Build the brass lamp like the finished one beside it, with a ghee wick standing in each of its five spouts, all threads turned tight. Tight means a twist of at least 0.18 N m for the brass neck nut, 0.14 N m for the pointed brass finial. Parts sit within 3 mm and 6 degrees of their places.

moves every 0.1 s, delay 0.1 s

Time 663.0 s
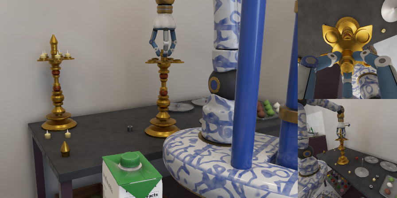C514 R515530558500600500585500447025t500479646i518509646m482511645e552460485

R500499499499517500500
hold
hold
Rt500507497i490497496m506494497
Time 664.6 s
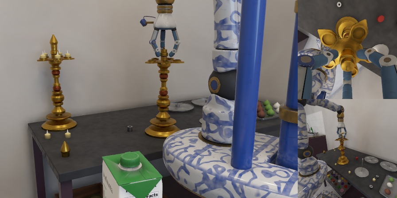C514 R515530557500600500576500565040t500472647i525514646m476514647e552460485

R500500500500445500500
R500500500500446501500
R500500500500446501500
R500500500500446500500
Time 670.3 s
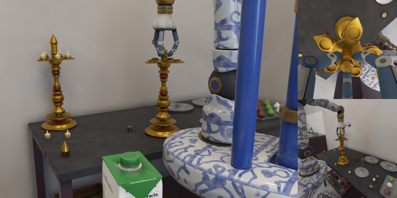C514 R515530558500600500566500425025t500479646i518510645m482510646e552460485

R500499499500487500500i501500500m499500500
R500500499500476500500t500499500i501501500m499501500
R500500500500462500500t500499500i502501500m498501500
R500500500500450500500t500498500i502501500m498502500
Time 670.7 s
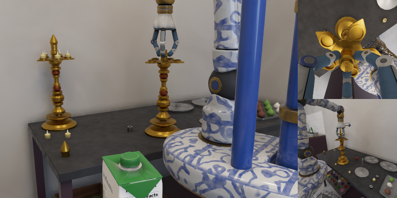C514 R515530558500600500579500438029t500476647i519511646m481511646e552460485

R500500500500445500500t500496499i504502500m496503500
R500500500500445500500
R500500500500445500500t500497500i503502501
R500499500500445500500m498501500
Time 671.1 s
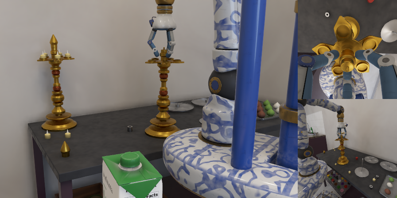C514 R515530558500600500599500511037t500473646i523513646m477513646e552460485

R500499500500445500500
R500500500500444501500
R500500500500444501500
R500500500500445500500
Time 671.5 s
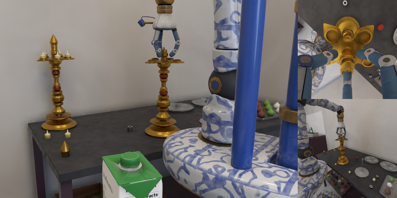C514 R515530557500600500558500581040t500472647i524514647m476514646e552460485

R500500500500445500500
R500500500500445500500
R501500500500445500500
R500500500500444500500
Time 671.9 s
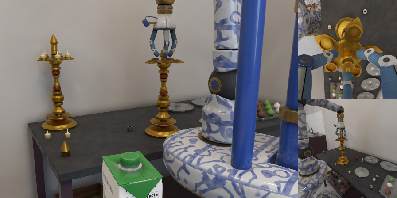C514 R515530557500600500480500598040t500472647i524514647m475514646e552460485

R500500500500444500500
R500499500500445500500
R500499500500445500500
R500500500500445500500
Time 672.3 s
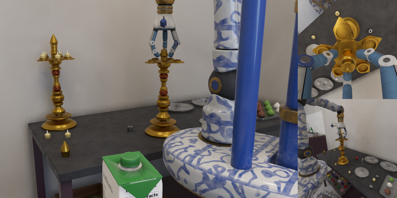C514 R515530557500600500414500551040t500472647i524514647m475514646e552460485

R500500500500445500500
R500500500500445500500
R500500500500444500500
R500500500500444500500
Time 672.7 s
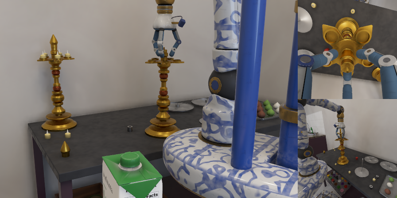C514 R515530557500600500404500472040t500472647i524514647m475514646e552460485

R500500500500445501500
R500500500500445501500
R500499500500445500500
R500499500501446500500t500503500i497498500m502499500
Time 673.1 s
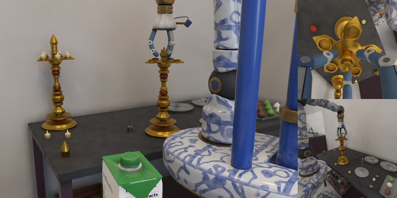C514 R515530557500600500456499410040t500472647i524514647m475514646e552460485

R500500500500456500500t500505500i495497500m504498500
R501500500500469500500t500505500
R500500500500484500500t500505500i496498500m504498500
R500500500500497500500t500500499m504498500
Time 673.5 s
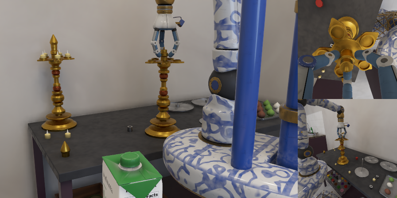C514 R515530558500600500520500402033t500476647i520512647m478513646e552460485

R500500500500510500500t500502499i497498499m502499499
R500500500500523500500t500507497i492496496m506496497
R500500500500536500500t500509497i490494495m508494496
R500500500500546500500t500510496i488494494m511493495
